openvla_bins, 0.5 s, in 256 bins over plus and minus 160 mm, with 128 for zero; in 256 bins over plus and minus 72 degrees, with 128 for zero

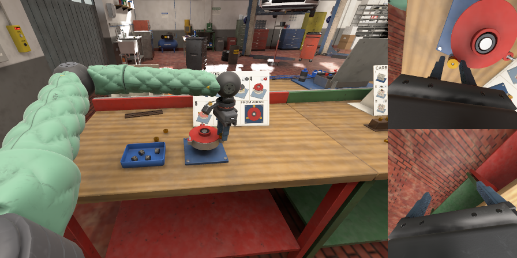R 787 157 266, 0 84 54, -86 -27 43, 110. L 115 24 698, 0 84 54, -30 -51 80, 36. Head 31 32. Camera 502, -1 -84 -54

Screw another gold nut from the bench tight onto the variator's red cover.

128 128 128 128 128 128 255 114 99 115 128 72 92 97 128 128
